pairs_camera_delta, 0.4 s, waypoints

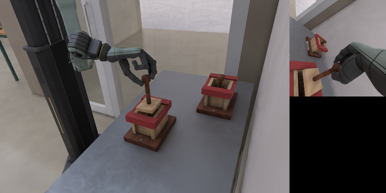R 4 -68 791, 55 81 21, 82 -57 4, 26, tips 20 32 148, 31 77 150, 8 78 149, -14 52 68. Base. Camera 635, -9 -83 -54

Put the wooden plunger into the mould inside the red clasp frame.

position x=+5 y=+51 z=+33 rotation rx=+2.7 ry=-0.4 rz=+1.0 grip=-15 thumb thumb_x=+2 thumb_y=+18 thumb_z=-5 index index_x=-1 index_y=-8 index_z=-2 middle middle_x=+0 middle_y=-8 middle_z=-3 ring ring_x=+0 ring_y=-1 ring_z=+0 | base forward=+0 left=+0 turn_left=+0.0
